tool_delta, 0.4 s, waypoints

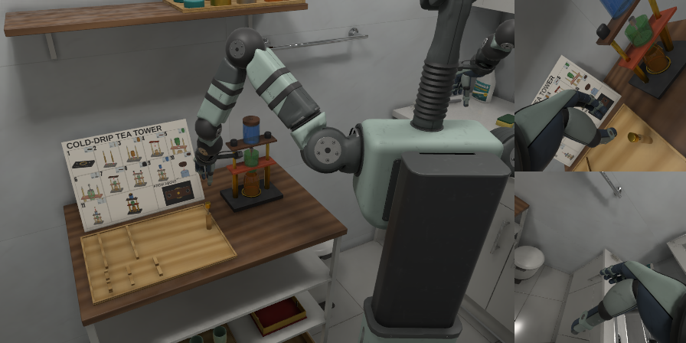R 611 451 1178, 0 100 0, 1 0 100, 81, tips 13 -10 103, 18 89 104, 3 90 105, -11 90 102. L -152 690 1090, -2 100 0, 36 0 -93, 28, tips 13 -20 104, 20 -60 105, 5 -60 105, -8 -34 55. Base. Camera 879, 0 52 85, 100 0 0

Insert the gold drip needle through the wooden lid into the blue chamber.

R500501500 L491515541499499500503t500502500i500499500m500499500r500500500 B500500500
